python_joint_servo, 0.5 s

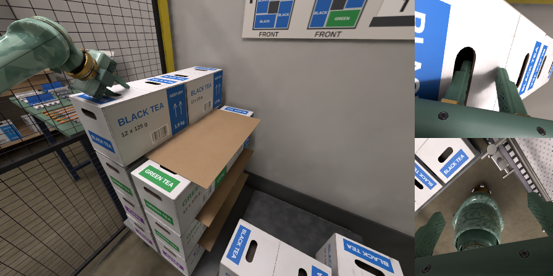R joints 59 141 -39 134 -80 91 -161, 274 -448 695, 0 1 -100, -65 -76 0, 110. L joints 119 73 -75 99 101 -88 -47, 634 438 790, 74 2 -67, 67 -17 73, 33. Torso joints 173. Base. Head 17 33. Camera 232 28 944, 80 25 -55, 29 -96 0
right.servo_j([1.021, 2.456, -0.677, 2.337, -1.404, 1.585, -2.813])
right.gripper.move(0.110)
left.servo_j([2.077, 1.270, -1.303, 1.730, 1.765, -1.530, -0.821])
left.gripper.move(0.033)
torso.move(0.173)
base.move(0.000, 0.000, 0.000)
head.move(0.298, 0.580)

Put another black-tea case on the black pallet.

right.servo_j([1.023, 2.456, -0.684, 2.338, -1.406, 1.582, -2.814])
left.servo_j([2.161, 1.331, -1.203, 1.714, 2.011, -1.640, -0.999])
left.gripper.move(0.030)
torso.move(0.175)
head.move(0.297, 0.577)
